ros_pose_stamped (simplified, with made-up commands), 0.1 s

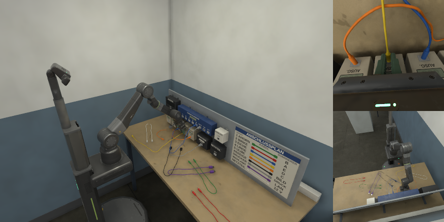R 731 -26 61, 37 -1 -93, 3 100 0, 10. Base. Camera -244 -1195 1053, 50 74 -45, 82 -57 -3
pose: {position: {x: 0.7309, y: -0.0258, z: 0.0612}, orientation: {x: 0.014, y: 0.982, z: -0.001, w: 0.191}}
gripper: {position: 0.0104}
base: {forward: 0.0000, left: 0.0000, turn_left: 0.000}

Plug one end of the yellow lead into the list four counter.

pose: {position: {x: 0.7298, y: -0.0262, z: 0.0613}, orientation: {x: 0.015, y: 0.981, z: -0.002, w: 0.191}}
gripper: {position: 0.0234}
base: {forward: -0.0002, left: 0.0000, turn_left: 0.000}
